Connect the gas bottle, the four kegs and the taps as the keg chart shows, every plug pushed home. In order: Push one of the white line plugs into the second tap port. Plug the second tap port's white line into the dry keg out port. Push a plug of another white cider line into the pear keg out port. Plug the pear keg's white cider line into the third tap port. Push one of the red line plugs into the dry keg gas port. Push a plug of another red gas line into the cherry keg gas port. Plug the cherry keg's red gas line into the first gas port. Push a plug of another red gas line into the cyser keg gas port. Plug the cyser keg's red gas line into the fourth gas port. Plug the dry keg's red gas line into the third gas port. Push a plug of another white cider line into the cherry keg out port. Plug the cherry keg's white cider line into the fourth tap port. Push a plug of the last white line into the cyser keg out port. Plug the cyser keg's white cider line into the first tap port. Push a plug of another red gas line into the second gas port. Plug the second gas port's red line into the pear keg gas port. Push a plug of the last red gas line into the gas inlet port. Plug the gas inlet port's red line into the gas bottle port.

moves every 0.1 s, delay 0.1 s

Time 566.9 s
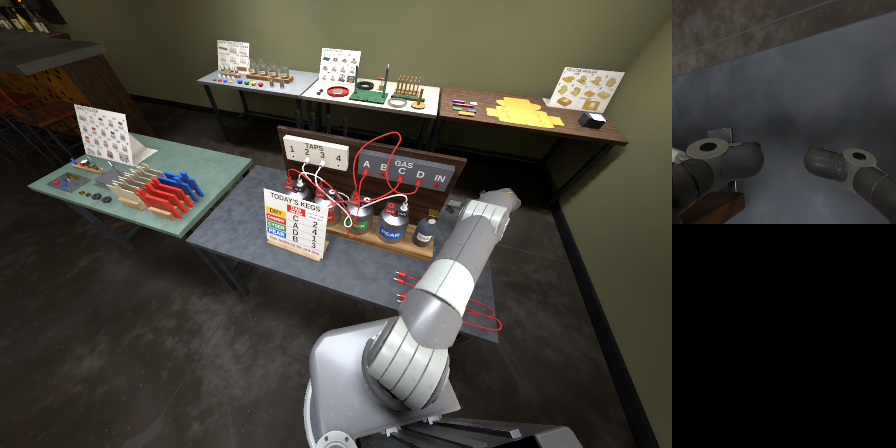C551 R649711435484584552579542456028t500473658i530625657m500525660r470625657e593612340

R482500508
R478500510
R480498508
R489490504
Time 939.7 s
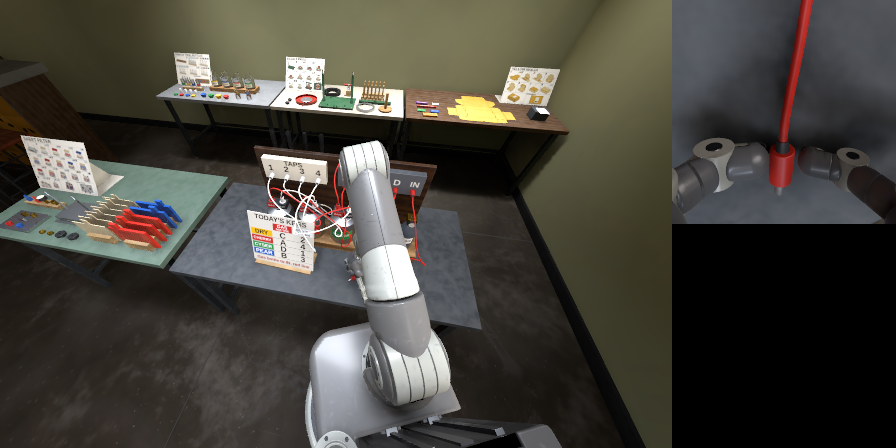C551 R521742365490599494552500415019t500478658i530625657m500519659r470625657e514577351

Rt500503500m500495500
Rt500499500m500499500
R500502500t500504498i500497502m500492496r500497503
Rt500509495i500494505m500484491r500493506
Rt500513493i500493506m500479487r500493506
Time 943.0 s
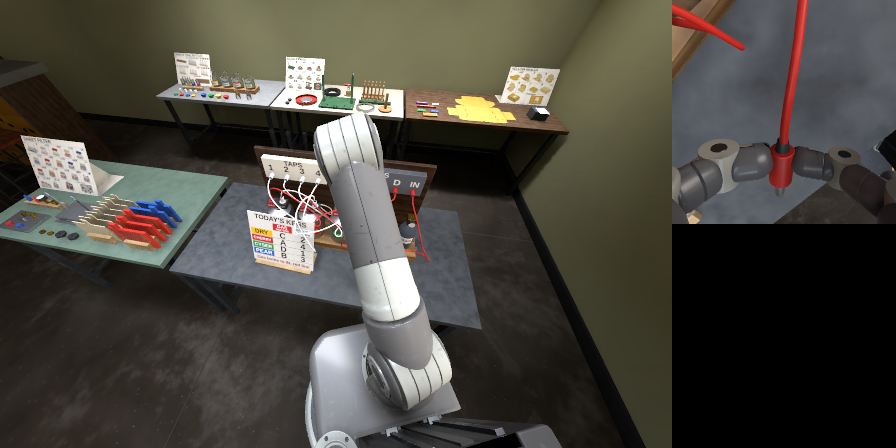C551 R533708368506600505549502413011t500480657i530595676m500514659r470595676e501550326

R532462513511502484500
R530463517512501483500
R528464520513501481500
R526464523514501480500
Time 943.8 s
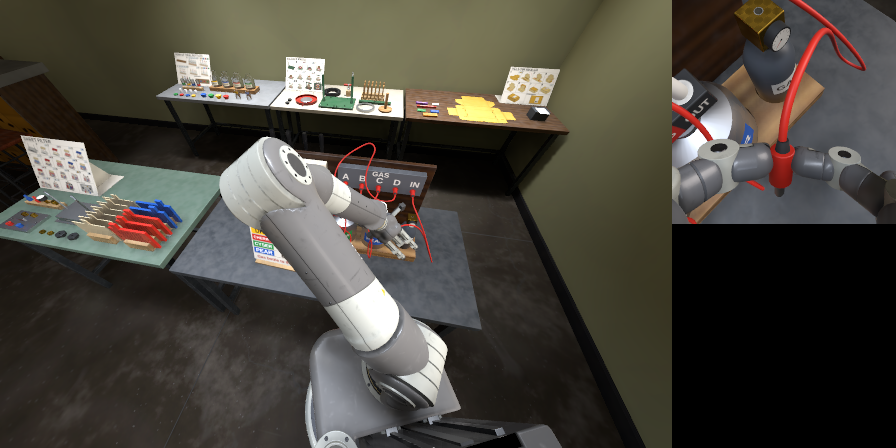C551 R557677384550578537550508414011t500480657i530595676m500514659r470595676e472555308

R522469527516497477500
R524471525515496477500e468549506
R526474524514495477500e477550515
R530484523513494477500e485555527
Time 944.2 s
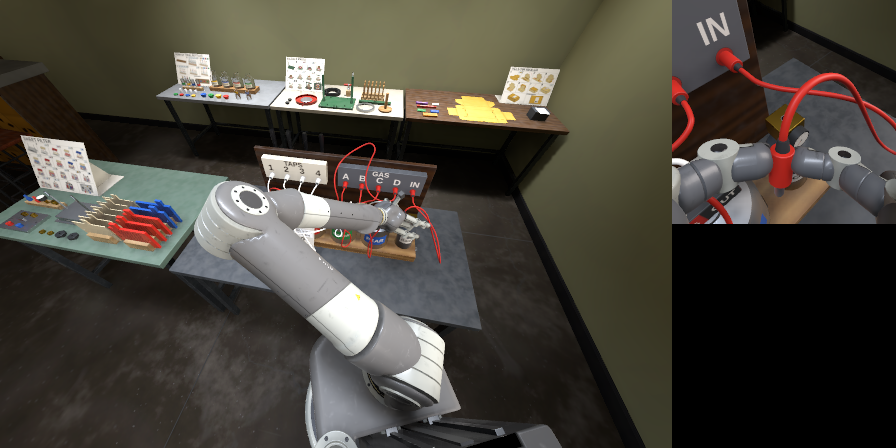C551 R567663396569548554557509418011t500480657i530595676m500514659r470595676e458572308

R532496523511493477500e492565536
R529512520507494481500e498570536
R523523517504495487500e504568531
R517523511503497492500t500514492i500499500m500480489e505549522
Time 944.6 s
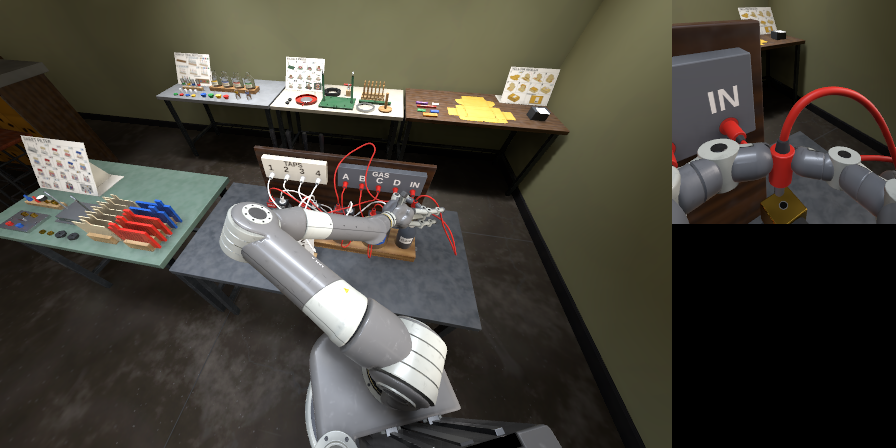C551 R580660406574517565566502425011t500480657i530595676m500514659r470595676e454597321

R510518506e505528513
R505510503m500478488e503514506
hold
hold
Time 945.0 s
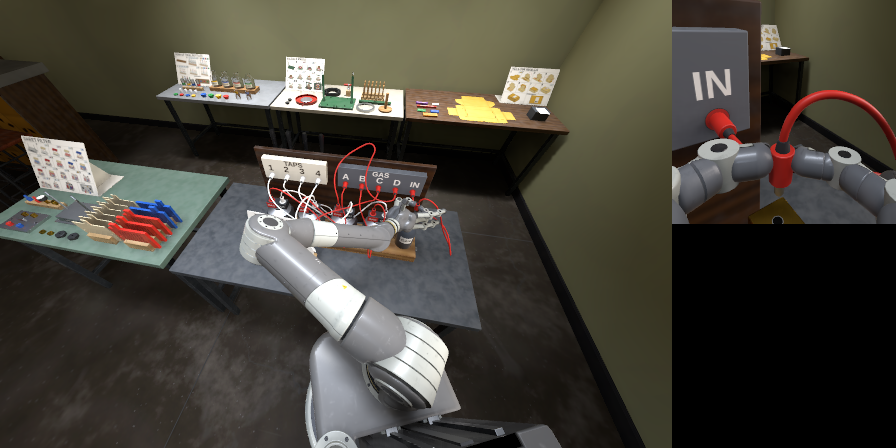C551 R585667410573510567568499426011t500480657i530594676m500514659r470594676e456611327

hold
hold
hold
hold
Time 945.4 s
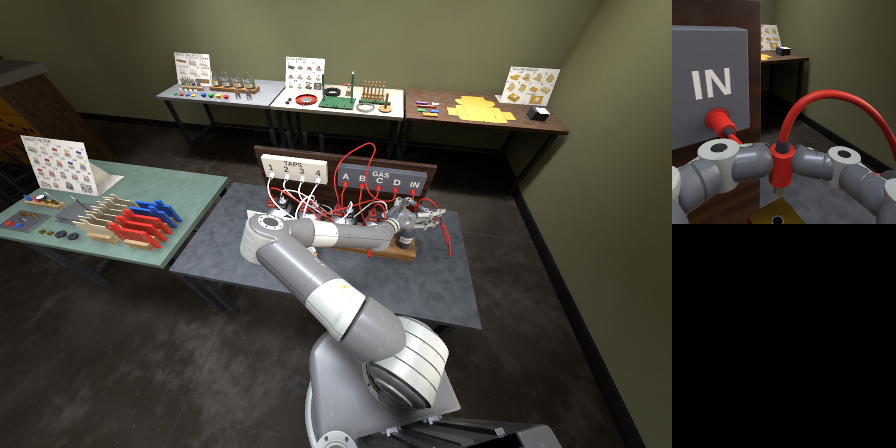C551 R585667410573510567568499426011t500480657i530594676m500514659r470594676e456611327

hold
hold
hold
hold
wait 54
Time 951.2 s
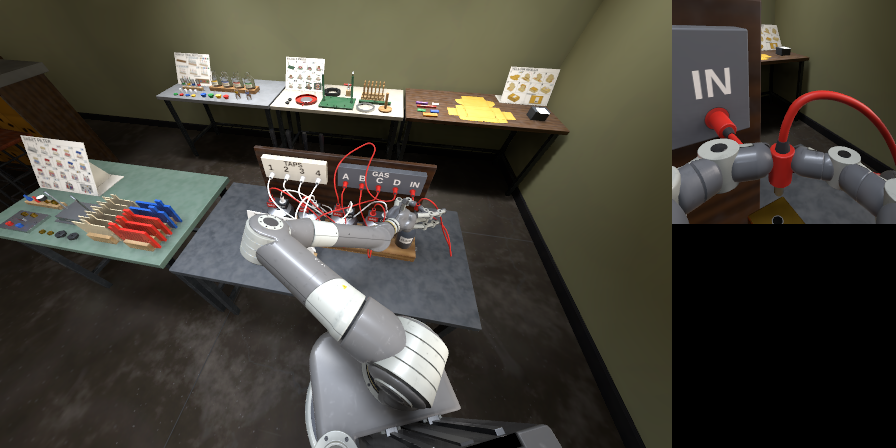C551 R585667410573510567568499426011t500480657i530594676m500514659r470594676e456611328

hold
hold
hold
hold
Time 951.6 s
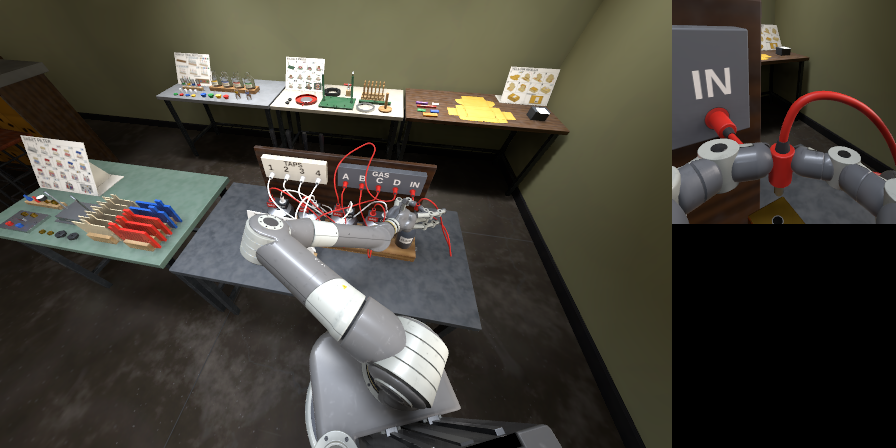C551 R585667410573510567568499426011t500480657i530594676m500514659r470594676e456611328

hold
hold
hold
hold
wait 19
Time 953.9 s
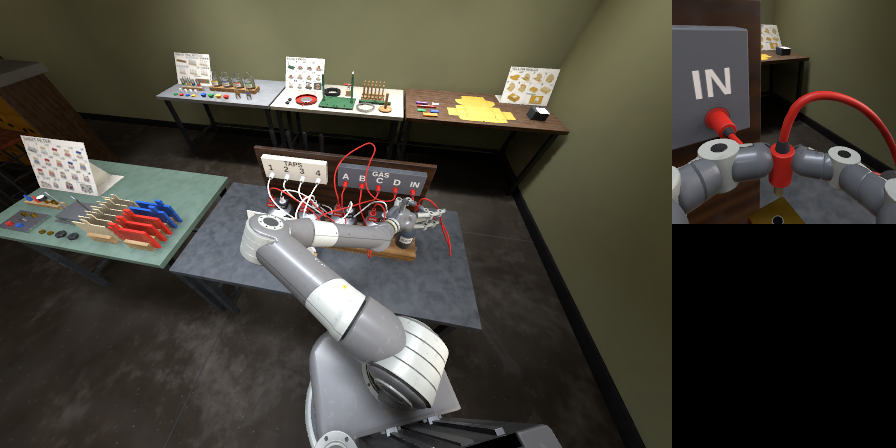C551 R585667410573510567568499426011t500480657i530594676m500514659r470594676e456611328

hold
hold
hold
hold
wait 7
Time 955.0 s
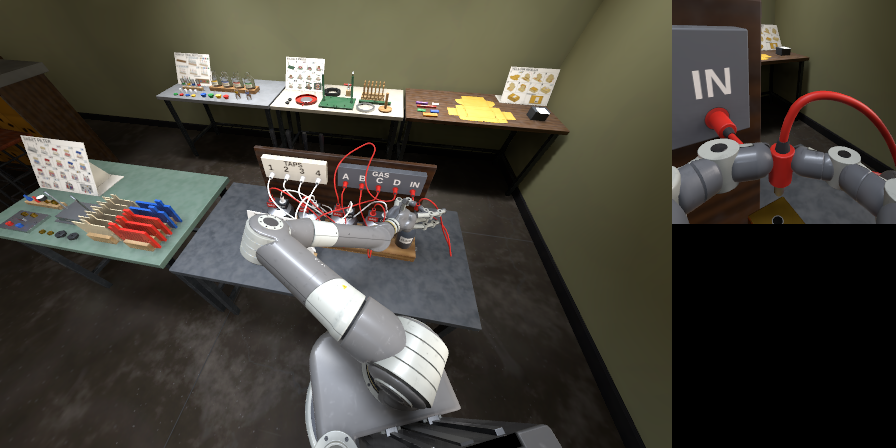C551 R585667410573510567568499426011t500480657i530594676m500514659r470594676e456611328

hold
hold
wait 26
R500507500
R500513499499500499500
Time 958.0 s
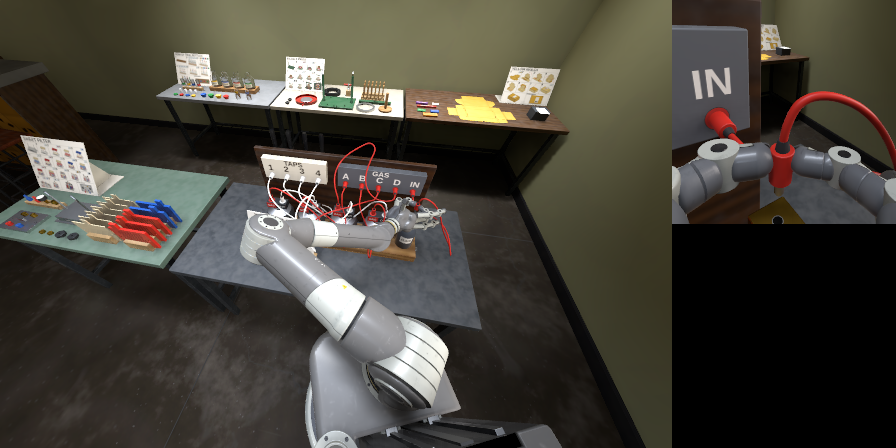C551 R585667410573510567568499426011t500480657i530594676m500514659r470594676e456611327

R501515499
R500515500
R500512500
R500508500
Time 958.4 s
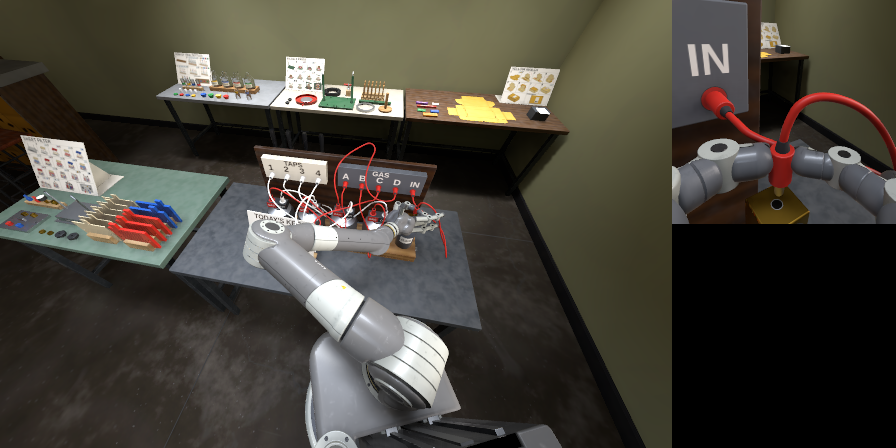C551 R585674409573510567568498426011t500480657i530594676m500514659r470594676e456618328

R501505499
R501505500
R500505500
R500506500
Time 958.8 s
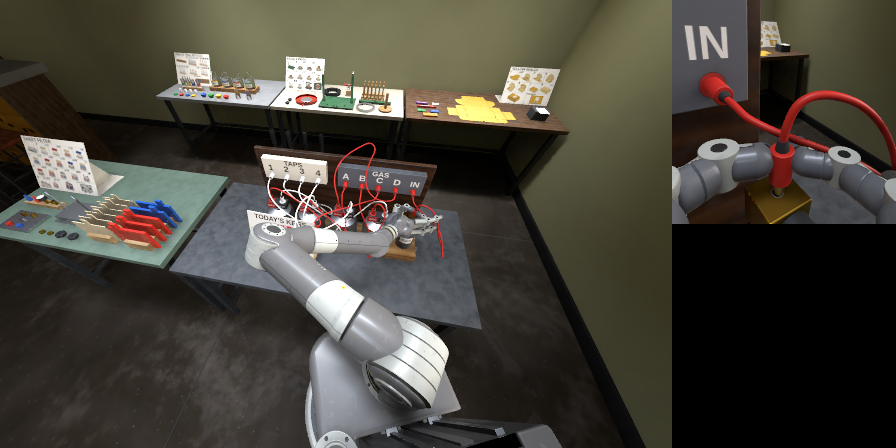C551 R585676409573510567568498426011t500480657i530594676m500514659r470594676e456620328

R500507500
R501507500
hold
R500503500
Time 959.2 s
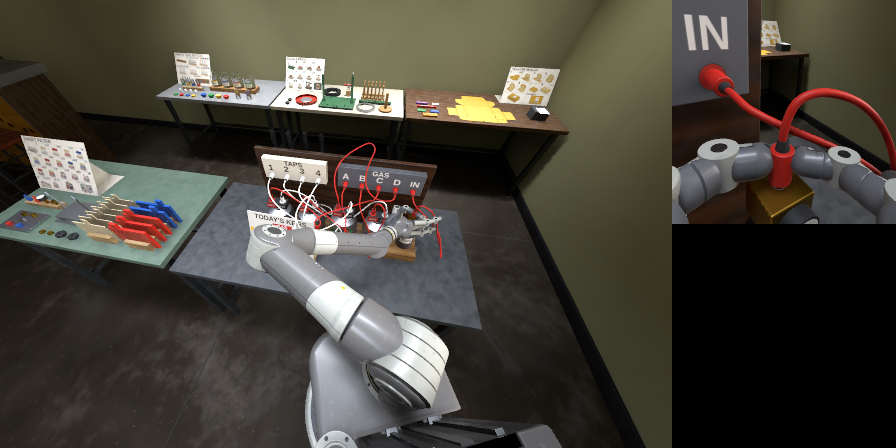C551 R585678409573510567568498426011t500480657i530594676m500514659r470594676e456621328

hold
hold
hold
R501505500
R501507500
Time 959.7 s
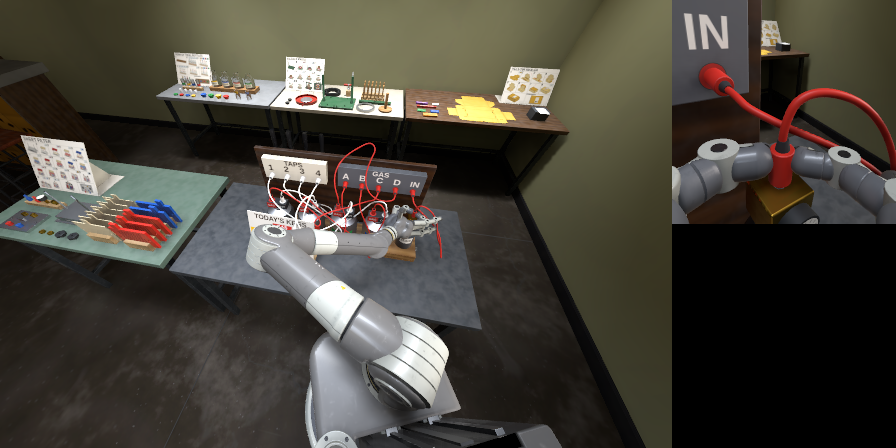C551 R585678409573510567568498426011t500480657i530594676m500514659r470594676e456622328

R500509500
R500510500
R501510500
R501508500
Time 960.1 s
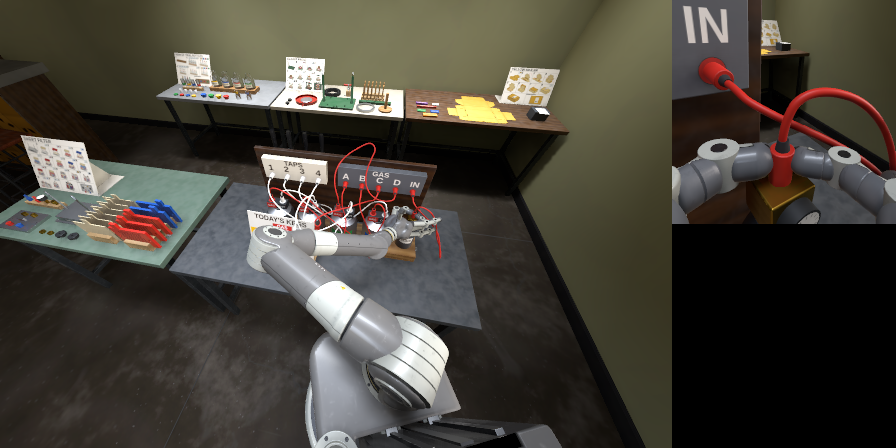C551 R585680410573510567568498426011t500480657i530594676m500514659r470594676e456623329

R501509500
hold
R501505500
R501502500
